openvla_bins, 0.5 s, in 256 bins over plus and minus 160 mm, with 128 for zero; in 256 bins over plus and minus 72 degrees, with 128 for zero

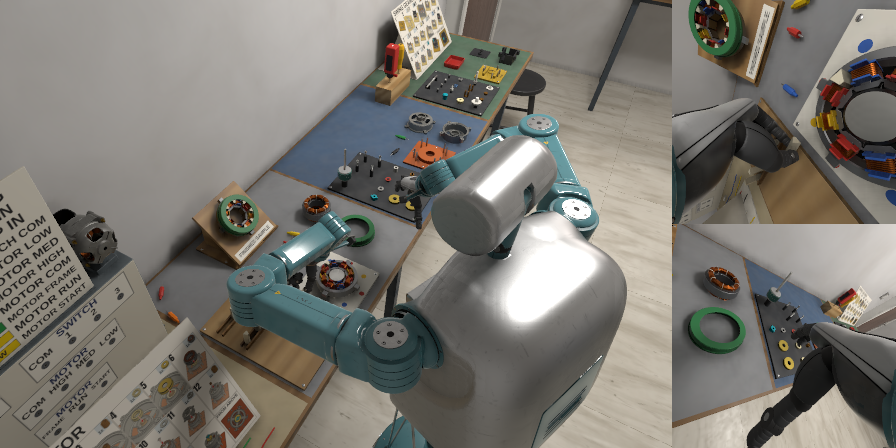R 202 -42 1356, 0 70 71, -25 -69 68, 96, tips 15 -32 111, 21 125 112, 4 125 112. L -92 178 1263, -2 96 29, 84 18 -52, 2, tips 16 -33 124, 16 -56 126, 7 -44 66. Base. Camera 1062, 0 -70 -71

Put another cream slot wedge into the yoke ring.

128 128 128 128 128 128 255 128 128 128 128 128 128 128 128 128 132 112 97 157 135 118 0 128 126 127 128 129 127 128 127 127 128 128 128
